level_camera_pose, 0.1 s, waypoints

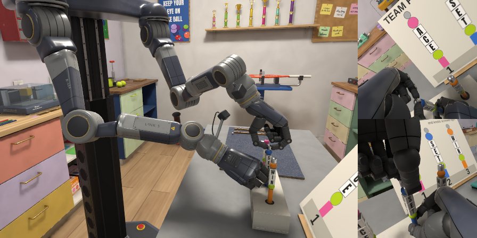R 234 335 565, 71 66 24, 42 -14 -89, 0, tips 16 36 124, 17 56 125, 6 45 63, -10 43 56, -22 41 51. L 237 253 569, 1 100 -1, -97 1 25, 2, tips 18 -34 106, 19 -57 108, 7 -45 78, -10 -41 69, -21 -39 63. Base. Camera 412, 0 28 96, 100 2 0
R559584391571566524542486411000t500500500i500500500m500500500r500500500l500500500 L559563392501600499403501525002t500500500i500500500m500500500r500500500l500500500 B500500500

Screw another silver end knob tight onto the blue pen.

Rt502515495i502483493l501499501 L559563392501600499403501525000t496497499i503504499l500500499
